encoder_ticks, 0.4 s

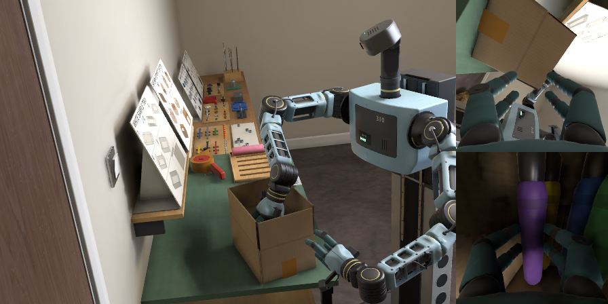R joints 98 12 -115 84 -108 64 89, 569 -22 880, 44 -6 -90, -89 13 -44, 31, tips 19 -23 130, 19 24 130, -19 24 130, -19 -23 130. L joints 38 43 -35 57 143 -92 112, 516 217 954, -2 -100 0, 50 -1 87, 44, tips 18 30 131, 19 -30 131, -19 -30 131, -19 30 131. Torso joints 676. Base. Camera 1245 1256 1756, -39 -84 -37, -88 46 -11
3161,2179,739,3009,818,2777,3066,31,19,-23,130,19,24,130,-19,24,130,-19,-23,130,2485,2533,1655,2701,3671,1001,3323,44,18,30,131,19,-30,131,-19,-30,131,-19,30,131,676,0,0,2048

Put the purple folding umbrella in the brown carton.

3158,2177,737,3004,818,2775,3064,19,19,-24,130,19,25,131,-19,25,130,-19,-24,130,2487,2532,1654,2697,3670,1000,3323,44,18,31,132,19,-31,131,-19,-30,131,-19,30,131,676,0,0,2048
